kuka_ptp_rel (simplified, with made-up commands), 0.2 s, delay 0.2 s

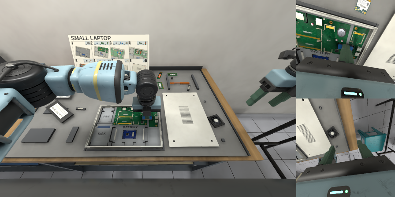R joints 130 76 -87 114 -82 102 -139, 426 -404 185, 0 -1 -100, -3 -100 1, 70. L joints 118 14 -99 99 87 -81 85, 456 5 38, 1 -1 -100, 1 -100 1, 0. Torso joints 375. Base. Head 0 50. Camera 200 1 473, 65 0 -76, 0 -100 0

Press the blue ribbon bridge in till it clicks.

R: PTP_REL {A1 0.06, A2 0.09, A3 0.05, A4 0.18, A5 0.04, A6 0.05, A7 0.10}
L: PTP_REL {A1 0.71, A2 0.21, A3 0.66, A4 0.56, A5 0.68, A6 -0.73, A7 0.19}
L: GRIP(0.1)
